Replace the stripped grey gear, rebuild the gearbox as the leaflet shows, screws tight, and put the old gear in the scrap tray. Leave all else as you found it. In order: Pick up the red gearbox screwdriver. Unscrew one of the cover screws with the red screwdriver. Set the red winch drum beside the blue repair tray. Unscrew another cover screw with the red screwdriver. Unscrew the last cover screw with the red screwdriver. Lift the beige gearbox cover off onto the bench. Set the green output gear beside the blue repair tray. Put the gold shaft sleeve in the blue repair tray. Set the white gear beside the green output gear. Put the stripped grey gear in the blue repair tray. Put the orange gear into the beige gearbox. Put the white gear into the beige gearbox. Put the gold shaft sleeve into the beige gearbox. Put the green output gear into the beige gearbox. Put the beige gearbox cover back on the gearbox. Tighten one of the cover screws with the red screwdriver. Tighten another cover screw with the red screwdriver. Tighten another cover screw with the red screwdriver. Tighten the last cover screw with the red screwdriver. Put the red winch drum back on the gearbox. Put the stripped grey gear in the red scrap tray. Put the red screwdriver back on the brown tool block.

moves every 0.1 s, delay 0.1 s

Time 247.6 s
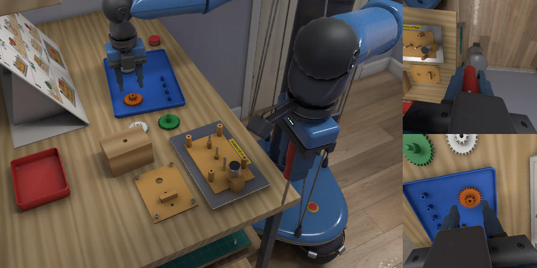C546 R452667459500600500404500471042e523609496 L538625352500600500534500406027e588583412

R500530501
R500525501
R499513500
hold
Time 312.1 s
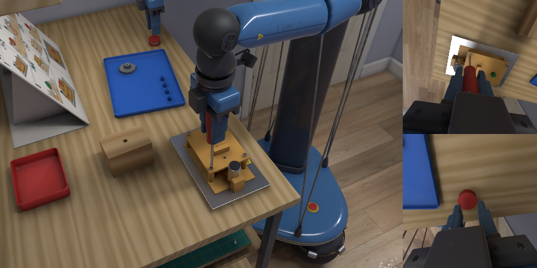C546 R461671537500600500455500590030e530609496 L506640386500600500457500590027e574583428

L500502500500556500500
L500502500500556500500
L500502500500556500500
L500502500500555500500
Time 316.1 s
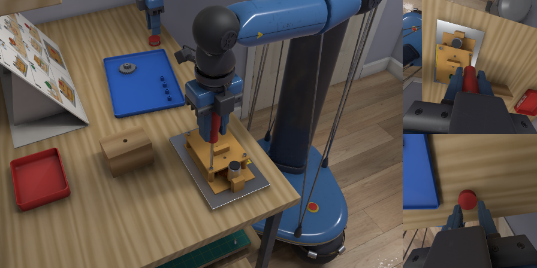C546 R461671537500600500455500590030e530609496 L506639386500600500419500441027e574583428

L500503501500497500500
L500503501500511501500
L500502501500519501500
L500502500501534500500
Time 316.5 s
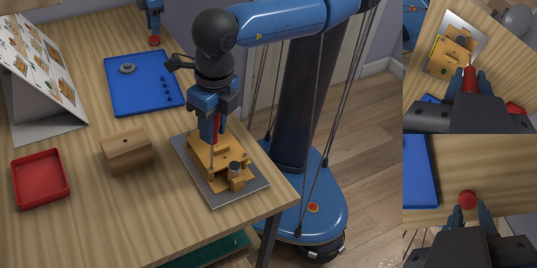C546 R461671537500600500455500590030e530609496 L506640386500600499430500428027e574583428

L500502500501549500500
L501502501500555500500
L501502501500555500500
L500502500500555500500
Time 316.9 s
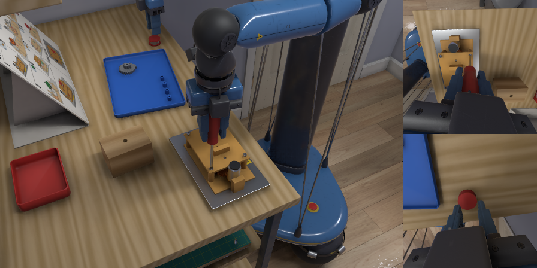C546 R461671537500600500455500590030e530609496 L506640386500600500401500486027e574583428

L501502500501556500500
L501502500501556500500
L501502500500556500500
L500502501500556500500
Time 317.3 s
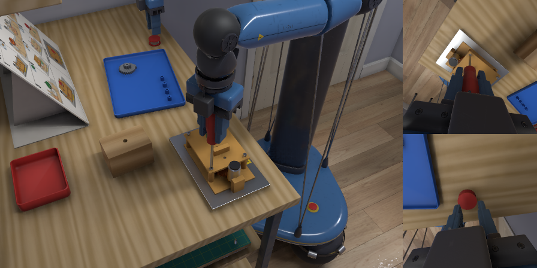C546 R461671537500600500455500590030e530609496 L506640386500600500424500564027e574583428

L500502500500555500500
L500502500500556500500
L501502500500556500500
L500502500500556500500
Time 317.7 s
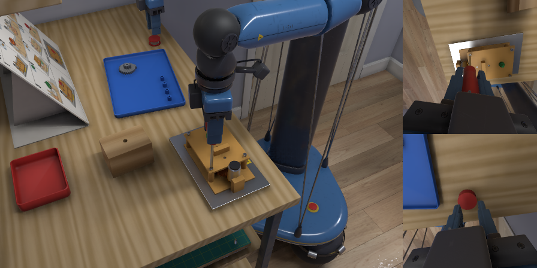C546 R461671537500600500455500590030e530609496 L506640386500600500498500600027e574583428

L500502500500556500500
L500502500500555500500
L500502500500555500500
L500502500500556500500
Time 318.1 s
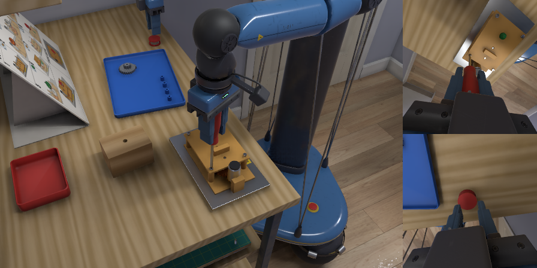C546 R461671537500600500455500590030e530609496 L506640386500600500573500568027e574583428

L500502500500556500500
L500502500500556500500
L500502500500556500500
L500502500500556500500
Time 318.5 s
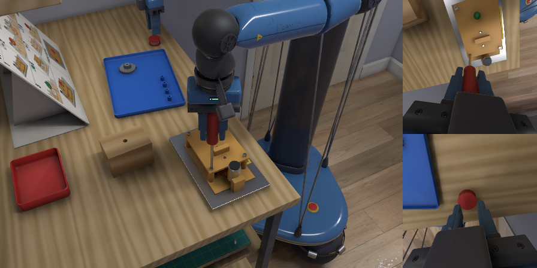C546 R461671537500600500455500590030e530609496 L506640386500600500599500490027e574582428

L500502500500552500500
L500502500500532500500
hold
hold
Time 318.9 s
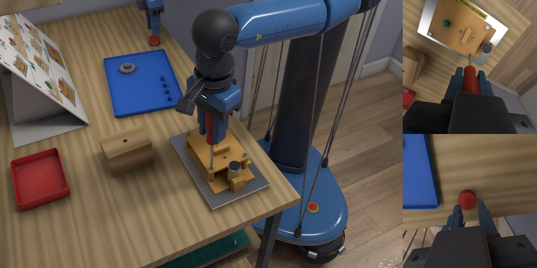C546 R461671537500600500455500590030e530609496 L506640386500600500570500429027e574582428

L500502500500501501500
hold
hold
L500498500500497500500
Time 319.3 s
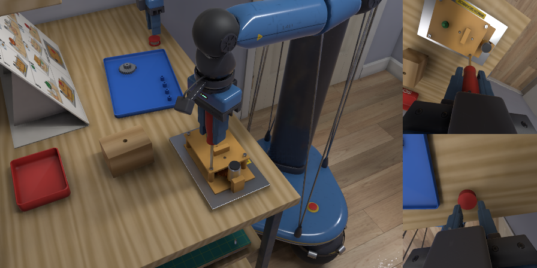C546 R461671537500600500455500590030e530609496 L506640386500600500569500428027e574583428

L500495500500491500500
L500495500500473500500
L501497500500453500500
L501499500500445500500
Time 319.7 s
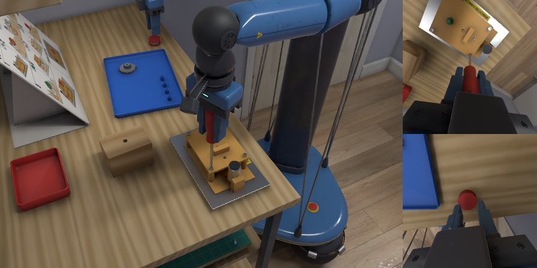C546 R461671537500600500455500590030e530609496 L506639386500600500583500444027e574583428

L501499500500444500500
L500499500500444500500
L500500500500444500500
L500500500500443500500
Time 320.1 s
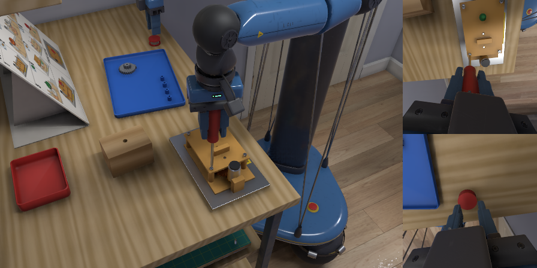C546 R461671537500600500455500590030e530609496 L506639386500600500597500526027e574583428

L501499500500443500500
L501499501500444500500
L500500501500444500500
L500500501500444500500
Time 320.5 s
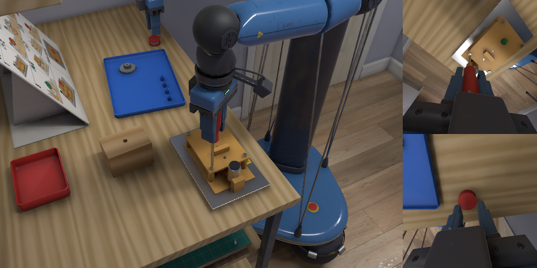C546 R461671537500600500455500590030e530609496 L506639386500600500542500591027e574583428

L500499500500444500500
L500499500500443500500
L500500500500443500500
L500500500500444501500
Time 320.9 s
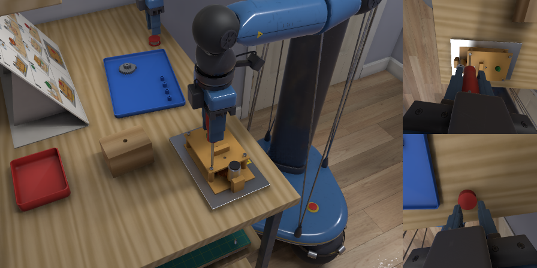C546 R461671537500600500455500590030e530609496 L506639386501600500457500590027e574583428

L500499500500444501500
L500499501500443500500
L500500501500443500500
L500500500500444500500
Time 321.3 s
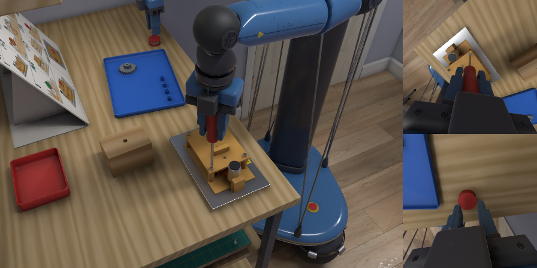C546 R461671537500600500455500590030e530609496 L506639386500600500403500525027e574583428

L500500500500444500500
L499502500500443500500
L500504500500448500500
L500503500500472500500
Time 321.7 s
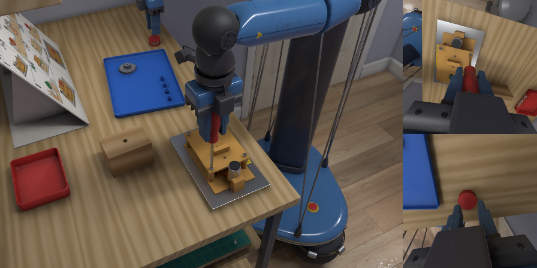C546 R461671537500600500455500590030e530609496 L506640386500600500419500441027e574582428

L500503500500497500500
L500503501500511500500
L500502501500519501500
L500502501500534500500
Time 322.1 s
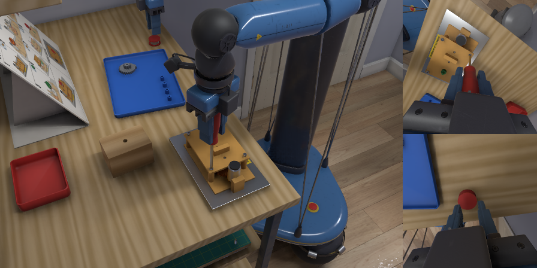C546 R461671537500600500455500590030e530609496 L506640386500600500430500428027e574582428

L500502500501548500500
L501502500501554500500
L501502501501556500500
L501502501500556500500
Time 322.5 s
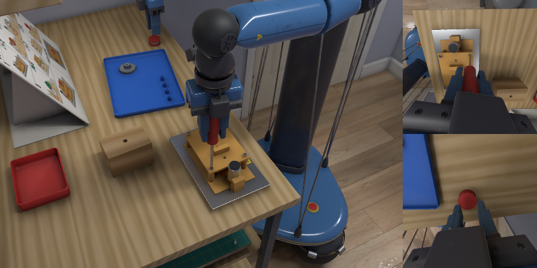C546 R461671537500600500455500590030e530609496 L506640386500600500401500485027e574583428

L501502501500556500500
L501502500500556500500
L501502500501556499500
L500502500500556499500
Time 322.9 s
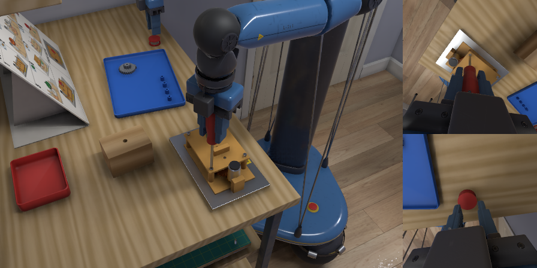C546 R461671537500600500455500590030e530609496 L506640386499600499424500564027e574583428

L501502500500556500500
L501502500500556500500
L501502500500555500500
L500502500500555499500
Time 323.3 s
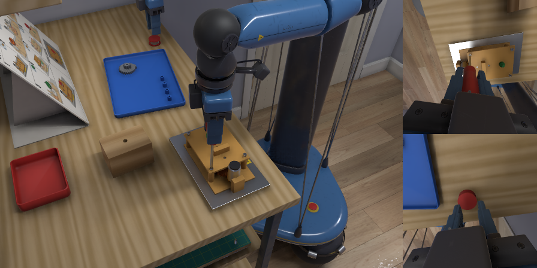C546 R461671537500600500455500590030e530609496 L506640386500600500498500600027e574583428

L500502500500556499500
L501502500500556500500
L501502500500555500500
L500502500500555500500
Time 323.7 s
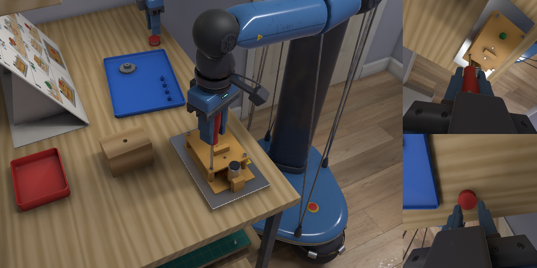C546 R461671537500600500455500590030e530609496 L506640386500600500574500568027e574583428

L500502500500556500500
L500502500500556500500
L500502500500556500500
L500502500500555500500
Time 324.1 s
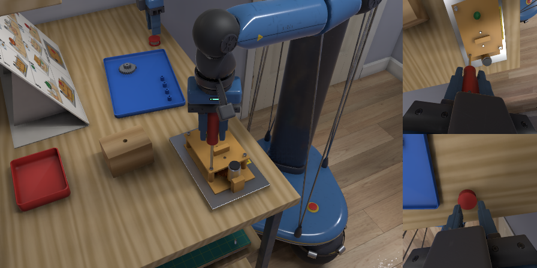C546 R461671537500600500455500590030e530609496 L506640386500600500599500490027e574582428

L500502500500551500500
L500502500500533500500
hold
hold
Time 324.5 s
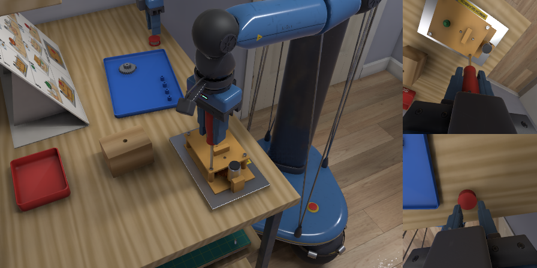C546 R461671537500600500455500590030e530609496 L506640386500600500570500429027e574582428

hold
L500498500500498500500
L500495500500491500500
L500495500500472500500
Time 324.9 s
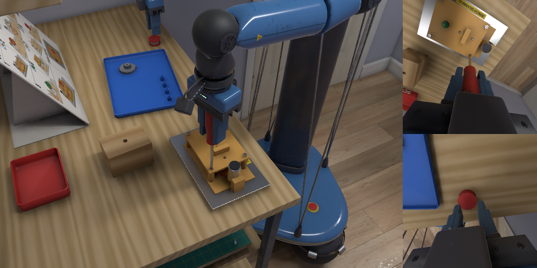C546 R461671537500600500455500590030e530609496 L506640386500600500570500429027e574582428

L501497500500453500500
L501499500500445500500
L501499500500444500500
L500499500500444500500
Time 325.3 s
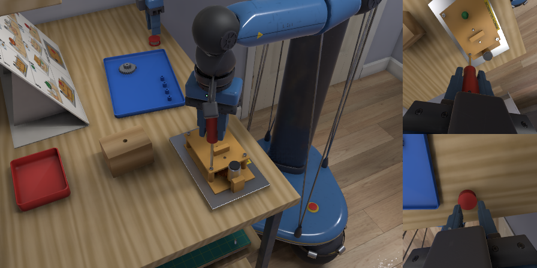C546 R461671537500600500455500590030e530609496 L506639386500600500599500483027e574583428

L500500500500444500500
L500500500500444500500
L501499501500443500500
L501499501500443500500
